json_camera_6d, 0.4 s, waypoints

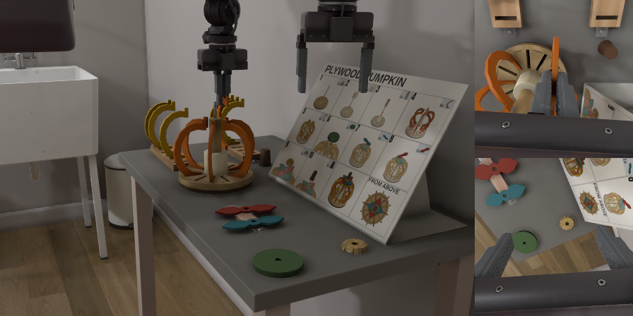R 162 -124 885, -1 96 28, 100 -1 6, 95. L -35 -140 1253, 0 96 27, 94 -9 33, 5. Base. Camera 1146, 0 -96 -28
{"right": {"position": [0.162, -0.124, 0.885], "rotation": [-0.065, -0.276, 0.959, 0.998, -0.010, 0.065], "gripper": 0.095}, "left": {"position": [-0.035, -0.140, 1.253], "rotation": [-0.341, -0.258, 0.904, 0.940, -0.093, 0.328], "gripper": 0.005}, "base": [0.000, 0.000, 0.000]}

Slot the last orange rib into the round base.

{"right": {"position": [0.162, -0.124, 0.885], "rotation": [-0.065, -0.276, 0.959, 0.998, -0.011, 0.065], "gripper": 0.095}, "left": {"position": [-0.044, -0.125, 1.217], "rotation": [0.082, -0.275, 0.958, 0.997, 0.025, -0.078], "gripper": 0.000}, "base": [0.000, 0.000, 0.000]}
